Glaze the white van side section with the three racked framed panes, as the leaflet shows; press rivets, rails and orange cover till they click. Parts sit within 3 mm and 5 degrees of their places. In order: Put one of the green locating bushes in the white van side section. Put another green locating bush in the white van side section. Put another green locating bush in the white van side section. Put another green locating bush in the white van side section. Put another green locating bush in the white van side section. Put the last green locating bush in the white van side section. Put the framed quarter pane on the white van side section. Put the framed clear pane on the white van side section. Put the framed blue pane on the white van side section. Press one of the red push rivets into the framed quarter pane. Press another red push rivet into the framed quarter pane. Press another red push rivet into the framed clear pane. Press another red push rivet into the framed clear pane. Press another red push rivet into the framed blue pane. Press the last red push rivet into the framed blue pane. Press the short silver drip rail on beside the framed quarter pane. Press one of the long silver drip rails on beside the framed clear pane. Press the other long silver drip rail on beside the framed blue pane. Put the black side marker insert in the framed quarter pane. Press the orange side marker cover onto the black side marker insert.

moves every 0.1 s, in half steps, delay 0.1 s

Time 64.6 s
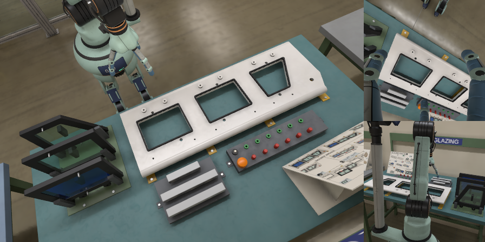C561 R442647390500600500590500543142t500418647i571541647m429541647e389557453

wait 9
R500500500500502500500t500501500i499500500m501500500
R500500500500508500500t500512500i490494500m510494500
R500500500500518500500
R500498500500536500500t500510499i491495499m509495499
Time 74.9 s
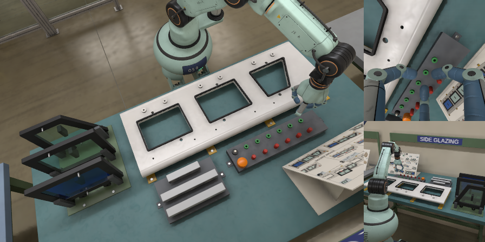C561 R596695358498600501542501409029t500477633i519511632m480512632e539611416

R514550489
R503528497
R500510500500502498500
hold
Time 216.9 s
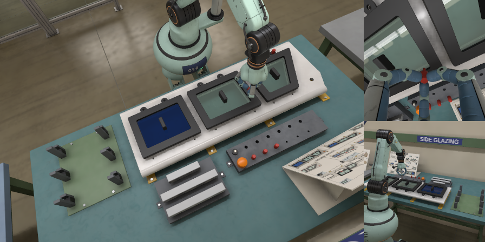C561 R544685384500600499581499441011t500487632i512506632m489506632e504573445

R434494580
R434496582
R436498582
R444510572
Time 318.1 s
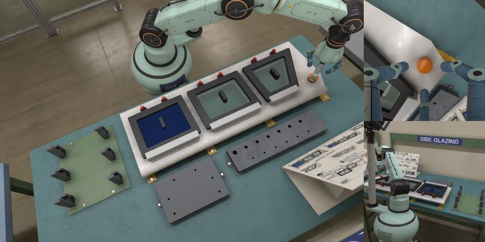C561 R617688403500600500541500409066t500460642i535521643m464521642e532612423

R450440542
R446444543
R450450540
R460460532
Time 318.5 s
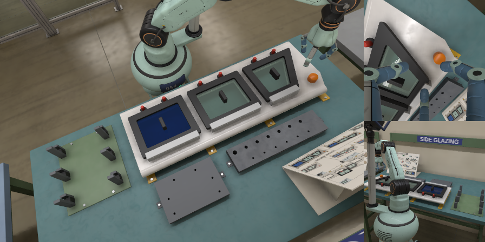C561 R607676411501600500541499409065t500460642i535521643m465520642e521596427

R472472523
R486486511
hold
hold
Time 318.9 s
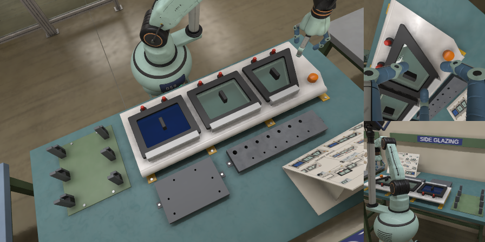C561 R602670415500600500541500409065t500460642i535521643m465520642e517592428

hold
hold
hold
hold
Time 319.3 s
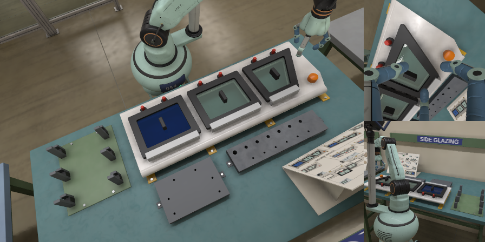C561 R602670415500600500541500409065t500460642i535521643m465520642e517592428

hold
hold
hold
hold
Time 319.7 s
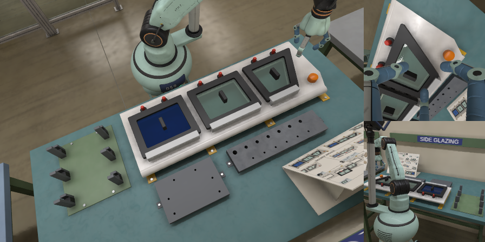C561 R602670415500600500541500409065t500460642i535521643m465520642e517592428

hold
hold
hold
hold
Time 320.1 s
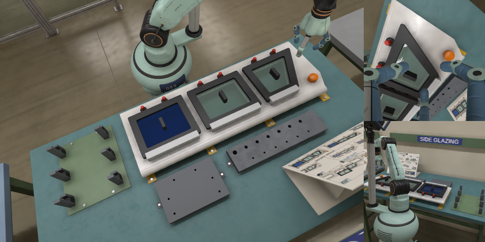C561 R602670415500600500541500409065t500460642i535521643m465520642e517592428

done
